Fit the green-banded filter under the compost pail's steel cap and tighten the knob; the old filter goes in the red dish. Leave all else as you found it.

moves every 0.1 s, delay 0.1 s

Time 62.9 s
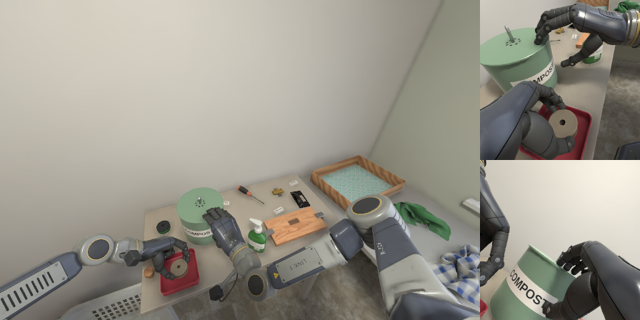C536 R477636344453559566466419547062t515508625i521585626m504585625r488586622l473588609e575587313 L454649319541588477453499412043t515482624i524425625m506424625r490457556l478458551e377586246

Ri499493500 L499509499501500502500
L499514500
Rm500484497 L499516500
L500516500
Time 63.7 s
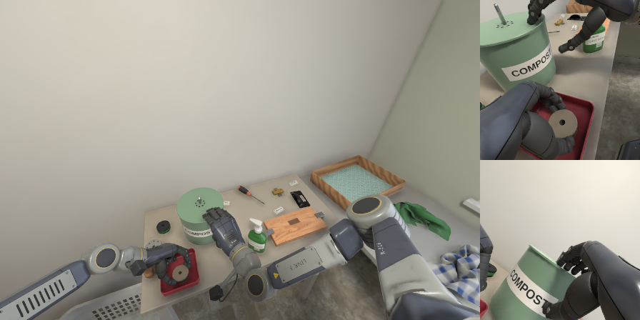C536 R477636344453559566465419547062t515508625i521585626m504585625r488586622l473588609e575587313 L454659319539589478453499412043t515482624i524425625m506424625r490457556l478458551e379592246

hold
Rm500485498
Lt500491499i499504499m500504499
L500500500500498500500t500501500i500501500m500501500
Ri500493499 L500500500500497500500t500502500i500498500m500499500
L500500499500497500500t500502500i500497500m500497500e498494500
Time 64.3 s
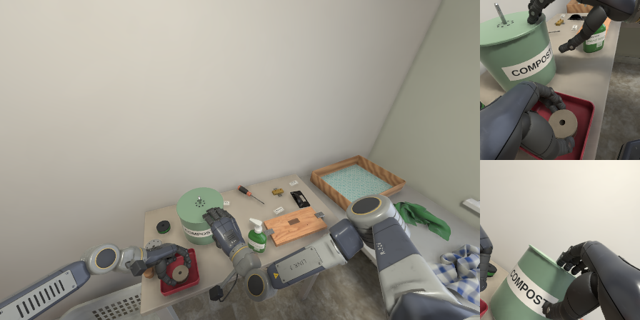C536 R477636344453559566465419547062t515508625i521585626m504585625r488586622l473588609e575587313 L453659319540589479454499411044t515483624i523424625m506423625r490457556l478458551e379592245

L501494499500497500500t500503500i500496500m500496500
L501484500t500504500i500495500m500495500r500501502l500501501
L498476503500497499500t500505500i500495500m500495500l500500503
Ri500493500 L494473508500493495500i500496500m500497500r500502506l501502505
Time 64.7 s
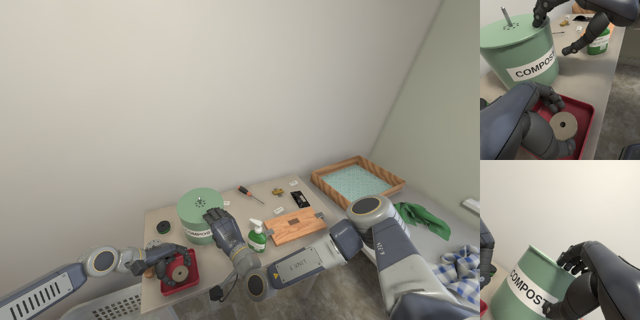C536 R477636344453559566465419547062t515508625i521585625m504585625r488586622l473588609e575587313 L454656319541589480457500410052t515487624i524420625m506419625r490457556l478458551e377589245

L491479513499490492500r500501504l500501503
Rm501485498 L487491516498488491500r500501507l501502504
L486499517498486490500e502512489
Ri500493501 L487501518499484490500l501501503
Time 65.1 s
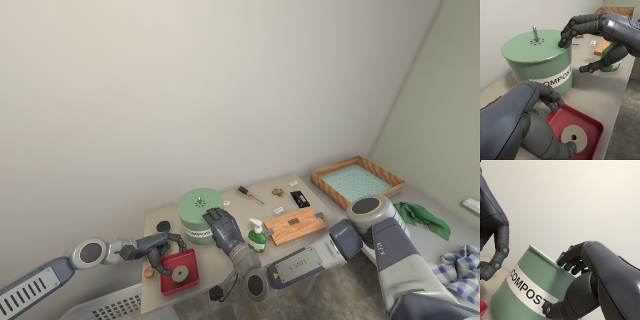C536 R477636344453559566465419547062t515508625i521585625m504585625r488586622l473588609e575587313 L450648324551585486470502405059t515490624i524416625m506417625r490459562l478460556e377589241

L487502518499484492500
L486502519499484493500r500500501
Ri500493500 L486502519499483495500l500500501
L486502520498483496500e496488508
